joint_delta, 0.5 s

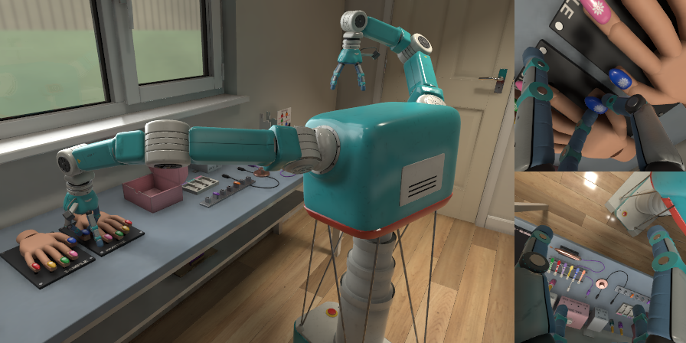R joints 126 68 -68 109 133 -106 -12, 328 -186 372, 0 0 -100, 0 100 0, 126, tips 0 -73 123, 72 0 123, 0 72 123, -72 0 123. L joints 56 98 -76 61 114 -64 -100, 400 742 47, 14 6 -99, -29 96 2, 12, tips 0 12 123, 81 0 120, 0 -13 124, -82 0 119. Torso joints 302. Base. Camera -557 834 560, 76 -53 -37, -57 -82 0

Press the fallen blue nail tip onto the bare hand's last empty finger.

R500499500499500500500500 L496495499496501504499488t500486492i504500497m500521488r506500503
